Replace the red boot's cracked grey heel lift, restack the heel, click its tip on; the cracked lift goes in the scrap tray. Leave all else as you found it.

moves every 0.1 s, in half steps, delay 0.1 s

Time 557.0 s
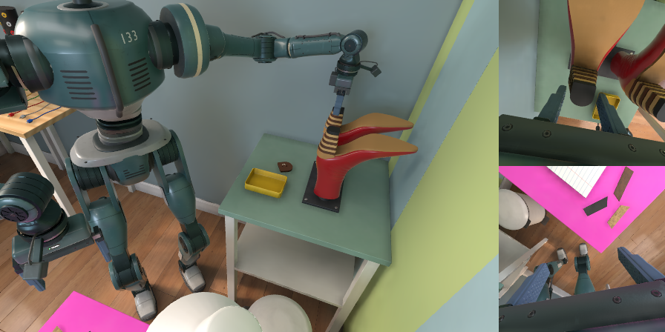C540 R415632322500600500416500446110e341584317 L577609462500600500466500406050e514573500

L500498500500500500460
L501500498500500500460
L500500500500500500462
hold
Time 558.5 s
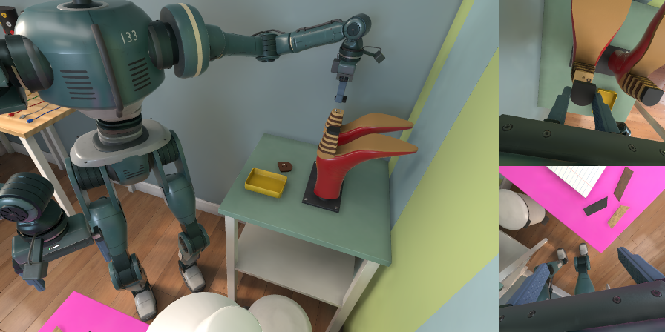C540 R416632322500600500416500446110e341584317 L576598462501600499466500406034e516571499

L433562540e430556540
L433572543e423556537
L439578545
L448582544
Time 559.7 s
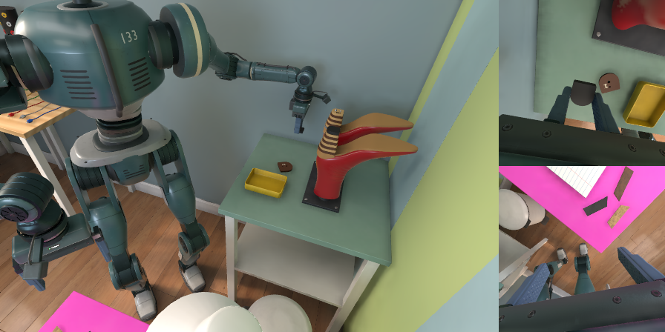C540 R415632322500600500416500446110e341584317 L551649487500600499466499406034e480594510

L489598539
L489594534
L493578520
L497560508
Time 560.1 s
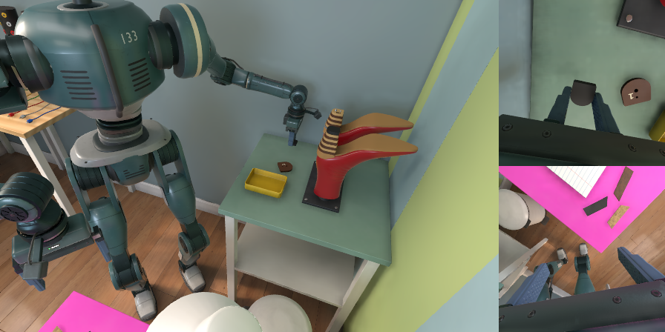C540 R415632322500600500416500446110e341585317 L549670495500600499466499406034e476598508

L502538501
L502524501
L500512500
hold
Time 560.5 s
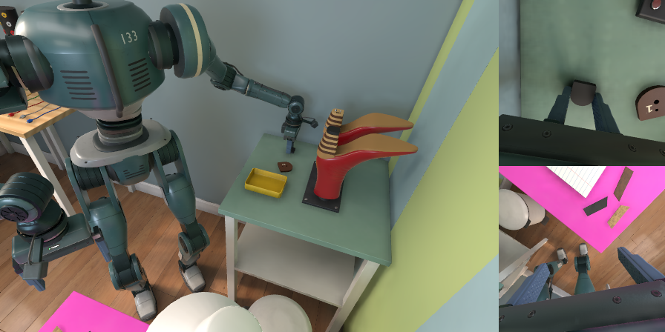C540 R415632322500600500416500446110e341585317 L548679496500600500466500406034e477602506

hold
L500500500502500501511
hold
hold
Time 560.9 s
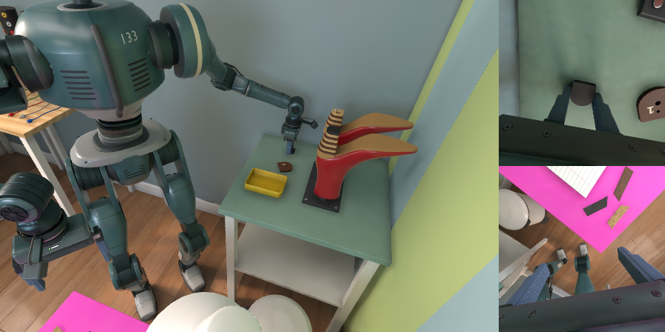C540 R415632322500600500416500446110e341585317 L548679496500600500466500406039e477602506

L500500500
L500492500500500500525
L500476500
L505452494
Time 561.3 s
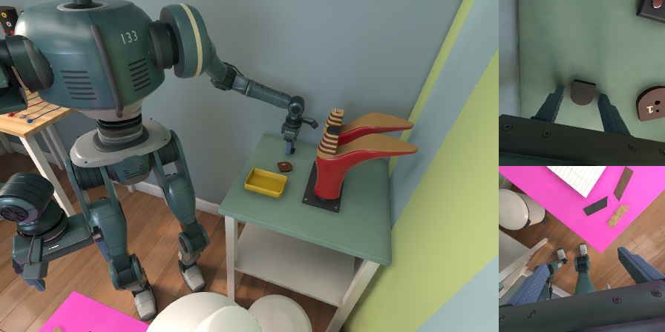C540 R415632322500600500416500446110e341585317 L548679496500600500466500406059e477602506

L510426483
L517408470
L523404459
L528404456
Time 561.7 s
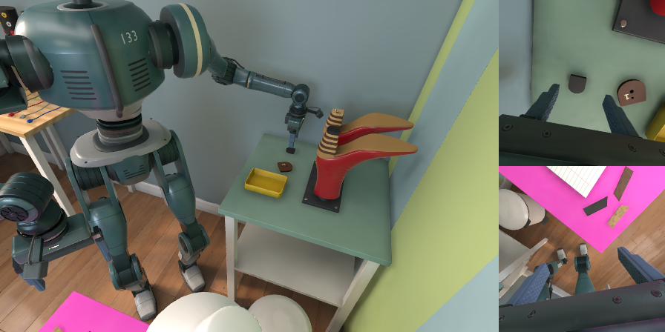C540 R415632322500600500416500446110e341585317 L551663492500600500466500406070e478598509

L529406454
L530404453
L529404451
L529404454
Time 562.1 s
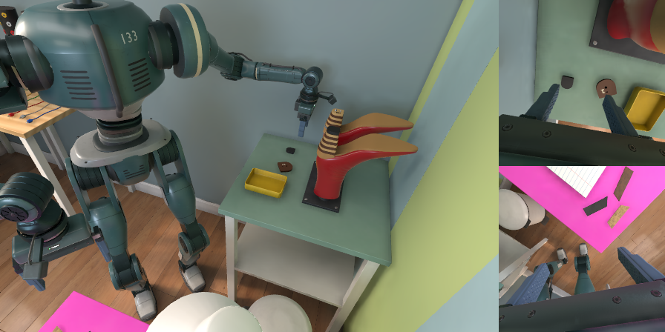C540 R415632322500600500416500446110e341585317 L557642482500600500466500406070e486593509

L529406454
L527406453e557466487
L527404453e560456487
L528404456e558444488
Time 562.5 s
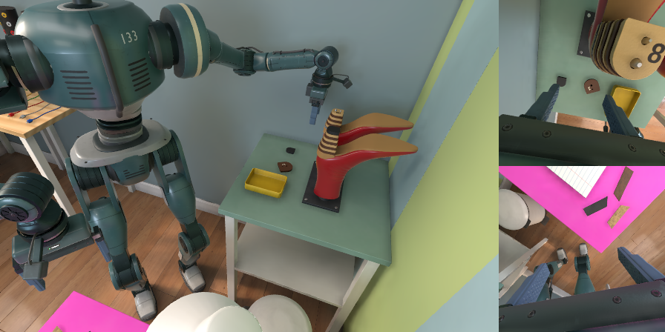C540 R416632322500600499416500446110e341585317 L563622473500600500466500406070e497587507

L529406454e559442484
L539424457e558446476
L556452464e555452469
L557496477e542462474
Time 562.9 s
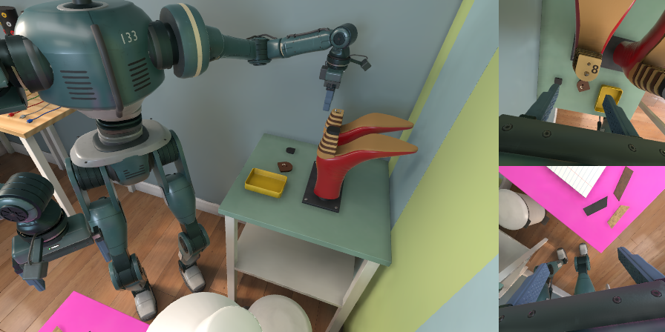C540 R415632322500600500416500446110e341585317 L570605464500600500466500406070e510576503

L538542489
L517572497
L504582501
L502574501498500499500
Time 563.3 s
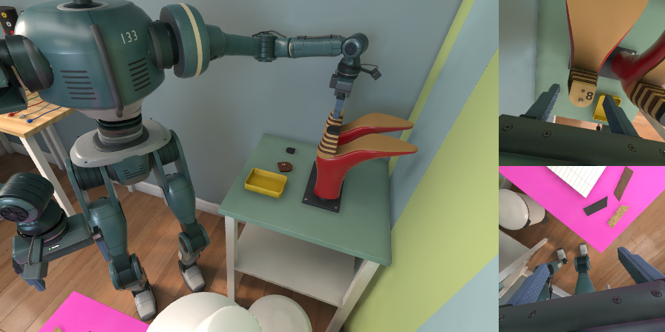C540 R415632322500600500416500446110e341584317 L577614461500600501466500406070e515572499

L500554500
L500530500
L500512500
hold
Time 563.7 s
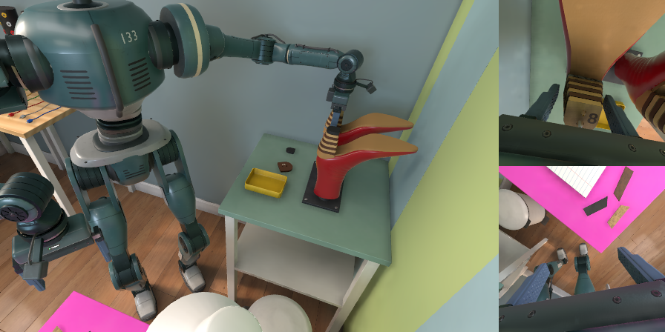C540 R415632322500600500416500446110e341584317 L577623461500600500466500406070e513574500

hold
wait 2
L499498502500500500460
L499498502500500500460
L500500500500500500460
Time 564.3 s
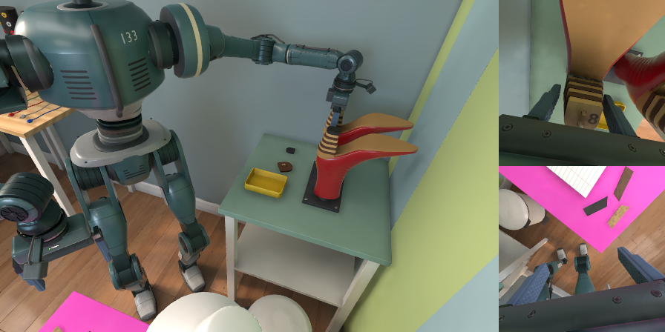C540 R415632322500600500416500446110e341584317 L577623462500600500466500406061e513574500

L500500500500500500460
L500500500500500500490
L500500500500500500490
L500500500500500500490
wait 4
L500486500
L500468500
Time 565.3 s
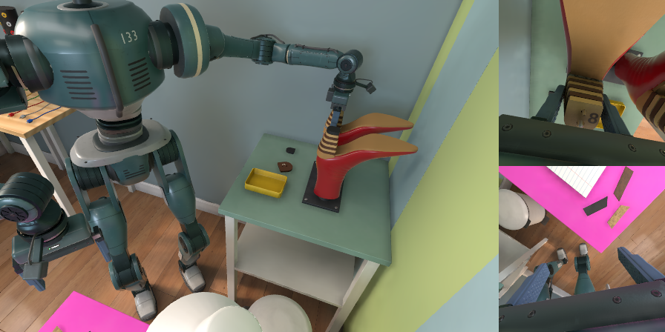C540 R415632322500600500416500446110e341584317 L577623462500600500466500406054e513574500

L498452499
L498442499
L501438498
L500440500
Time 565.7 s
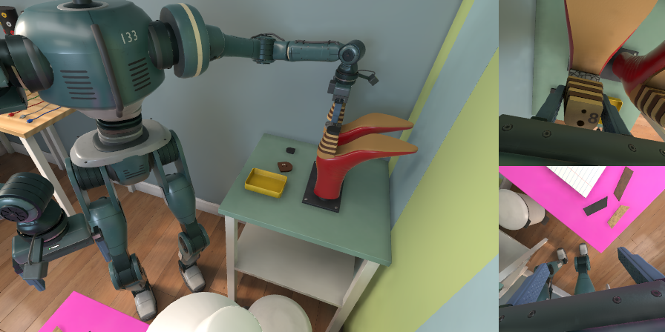C540 R415632322500600500416500446110e341584317 L577615462500600500466500406054e514573500

L496444505
L495450514
L487474535
L476502559
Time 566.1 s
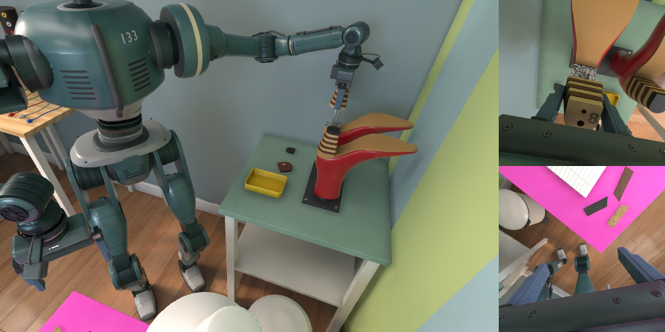C540 R415632322500600500416500446110e341584317 L576603463500600500466500406054e515572499

L466524582
L465534588e442536534
L470542575e447526531
L478546556
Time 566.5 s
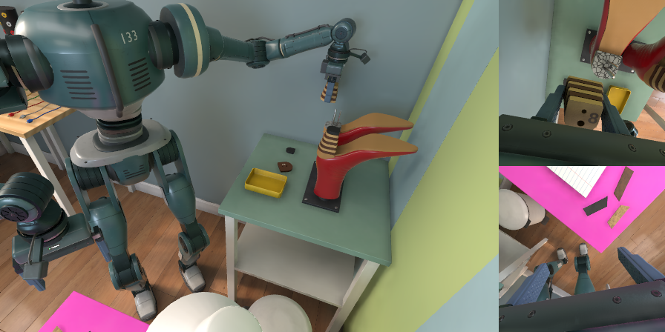C540 R416632322500600500416500446110e341584317 L570606478500600499466499406054e506579504

L485550536
L491550526
L495548516
L497548510
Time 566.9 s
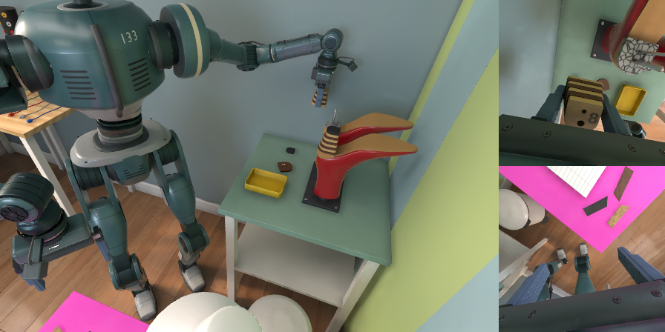C540 R415632322500600500416500446110e341584317 L567616487500600500466500406054e498583508

L497548508
L497546508
L498544506
L499544504
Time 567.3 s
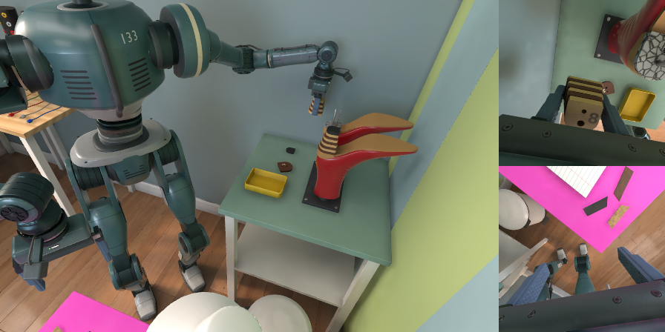C540 R415632322500600500416500446110e341584317 L566626489500600500466500406054e495586508

L500546503
L500546503
L499546502
L499546502
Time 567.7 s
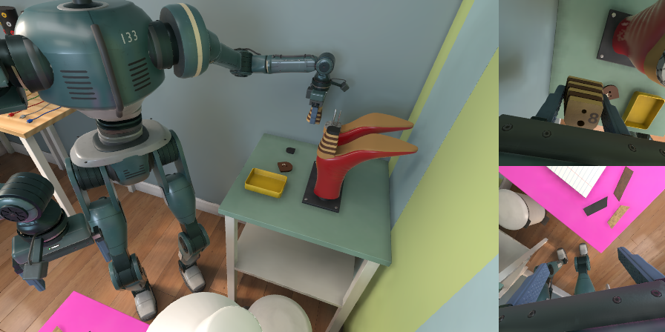C540 R415632322500600500416500446110e341584317 L566636489500600500466500406054e494589507

L500546500
L500546500
L500546500
L500546500
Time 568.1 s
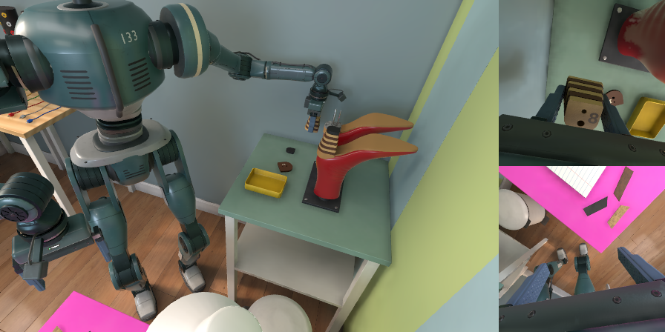C540 R415632322500600500416500446110e341584317 L566645489500600500466500406054e493592506

L500546500
L500548500
L500548500e502508494
L502548501
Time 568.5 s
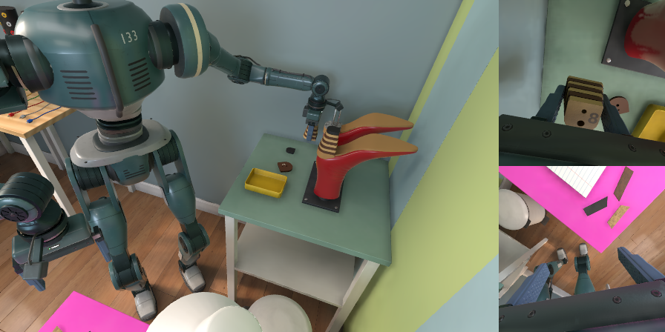C540 R415632322500600500416500446110e341584317 L566656489500600500466500406054e493595504

L502548501
L500550500
L500550500
L499550502
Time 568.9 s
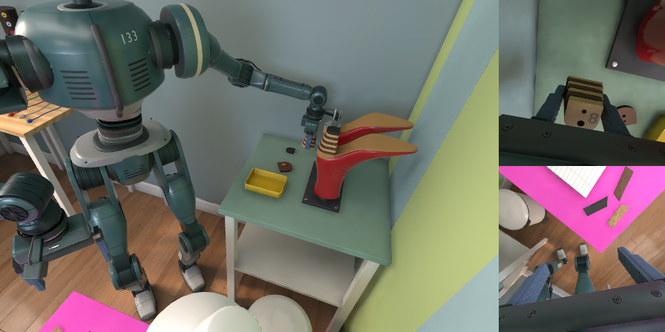C540 R415632322500600500416500446110e341585317 L566667489500600500466500406054e494597502

L499546502
L500542500
L500532500
L500522500
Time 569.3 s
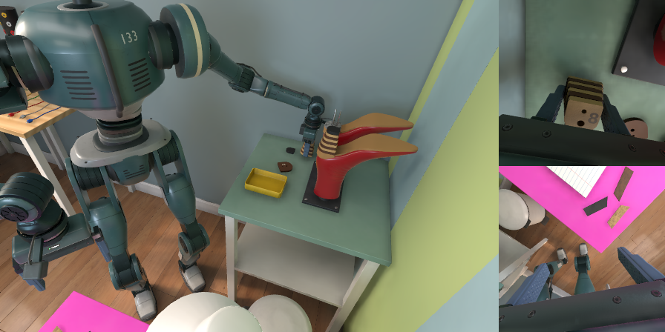C540 R415632322500600499416500446110e341585317 L566677489500600500466500406054e495600499

hold
L500502500
hold
hold
L500500500
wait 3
L500500500500500500511
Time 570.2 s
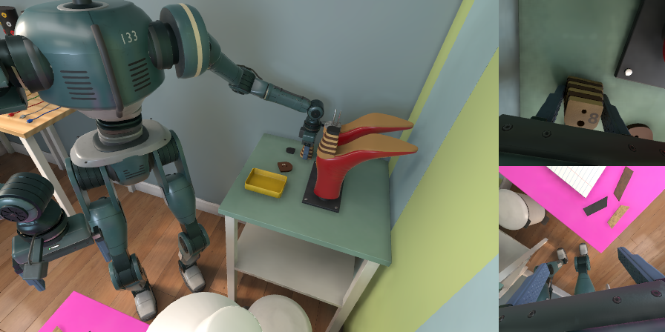C540 R415632322500600500416500446110e341585317 L566679489500600500466500406054e495601498

hold
hold
hold
L500494500
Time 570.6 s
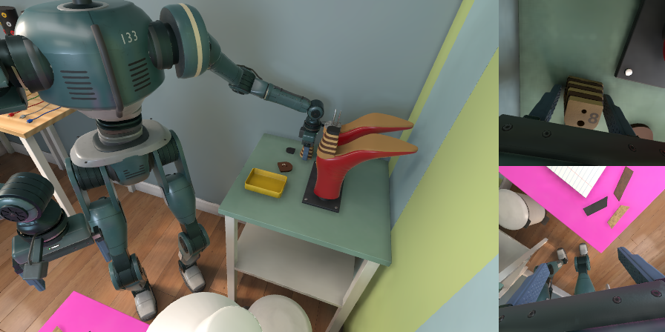C540 R415632322500600500416500446110e341585317 L566679489500600500466500406065e495601498

L500480500
L500458500500500500508
L500430500
L500406500
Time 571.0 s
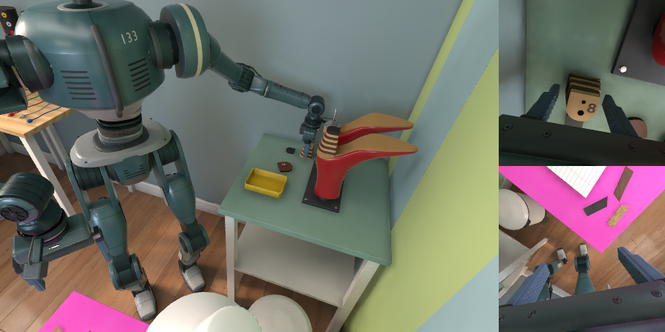C540 R415632322500600500416500446110e341585317 L566673489500600500466500406072e494600499

L500394497
L499392492
L499392484
L500394473
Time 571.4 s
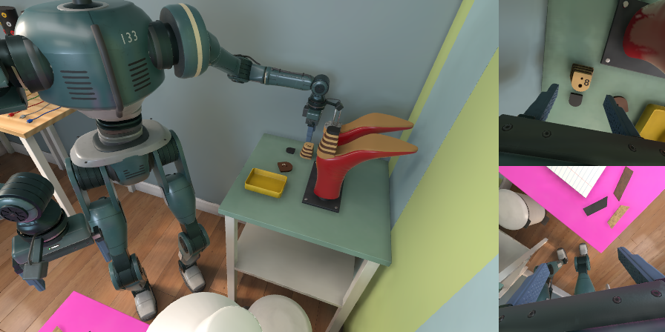C540 R415632322500600500416500446110e341585317 L566651489500600500466500406073e493594505

L500396463
L499398457
L499396457
L498398456e532468497
